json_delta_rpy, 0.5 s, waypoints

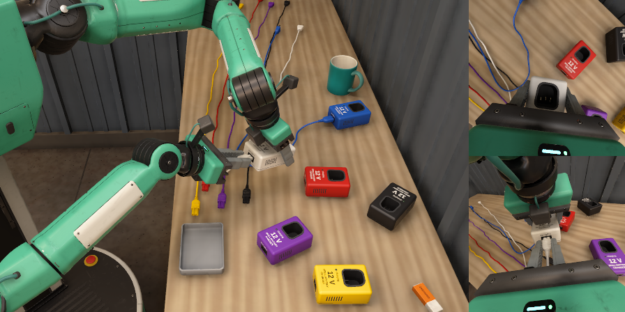R 449 401 131, 22 87 -45, 97 -25 0, 18. L 475 500 105, 9 36 -93, 97 -25 0, 65. Camera 928 -131 795, -50 54 -68, 73 68 0

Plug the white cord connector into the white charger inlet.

{"right": {"position": {"x": 3.8, "y": 15.2, "z": -2.8}, "rotation": {"roll": 0.1, "pitch": 0.0, "yaw": 0.0}, "grip": 0.00}, "left": {"position": {"x": -0.4, "y": -1.9, "z": 1.0}, "rotation": {"roll": -0.3, "pitch": 0.1, "yaw": 0.0}, "grip": 0.50}}
